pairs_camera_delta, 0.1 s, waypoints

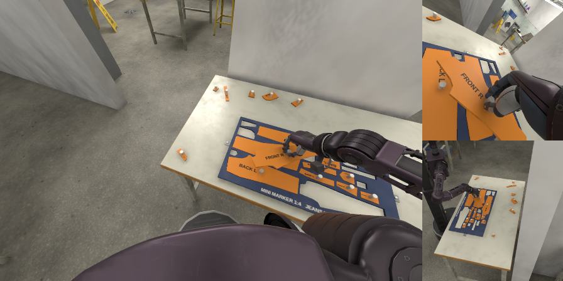R 265 38 513, -1 53 85, -41 -77 48, 6, tips 13 28 104, 20 46 105, 6 47 106, -8 35 51, -18 33 47. Base. Camera 1345, 0 -53 -85

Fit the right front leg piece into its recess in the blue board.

position x=+120 y=+91 z=-49 rotation rx=-0.2 ry=+12.7 rz=+20.2 grip=-6 thumb thumb_x=+0 thumb_y=+4 thumb_z=-1 index index_x=+0 index_y=-2 index_z=-1 middle middle_x=-1 middle_y=-3 middle_z=-1 ring ring_x=+0 ring_y=+0 ring_z=+0 little little_x=+0 little_y=+0 little_z=+0 | base forward=+0 left=+0 turn_left=+0.0
